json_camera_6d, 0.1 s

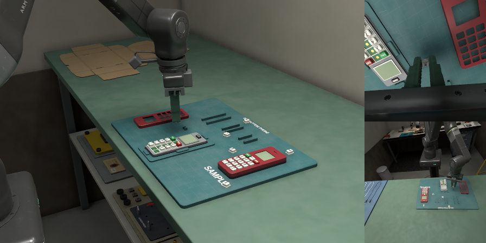R -16 -15 1170, 6 91 41, -6 -41 91, 12. Base. Camera 507, -6 -91 -40
{"arm": {"position": [-0.016, -0.015, 1.170], "rotation": [-0.996, 0.082, -0.032, -0.063, -0.409, 0.911], "gripper": 0.012}, "base": [0.000, 0.000, 0.000]}

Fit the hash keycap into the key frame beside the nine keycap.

{"arm": {"position": [-0.035, 0.008, 1.123], "rotation": [-0.975, 0.145, -0.170, -0.213, -0.379, 0.900], "gripper": 0.010}, "base": [0.000, 0.000, 0.000]}
